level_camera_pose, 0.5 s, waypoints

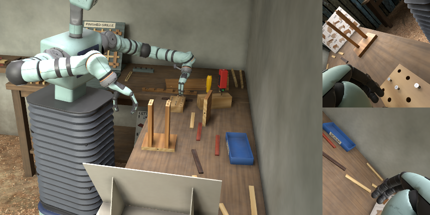R -124 570 1243, 0 100 0, 99 0 -15, 45, tips 13 10 104, 18 68 106, 4 68 105. L 131 798 1988, -1 100 -2, 23 2 97, 18, tips 13 -24 104, 18 -54 105, 4 -54 105. Base. Camera 893, 1 41 91, 100 -2 0
R469642561500600500599500485045t500500500i500500500m500500500 L533700747499600498523502597018t500500500i500500500m500500500 B500500500

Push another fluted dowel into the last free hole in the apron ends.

R469642561500600500599500485044 L534710747500600498523502597018t500501500
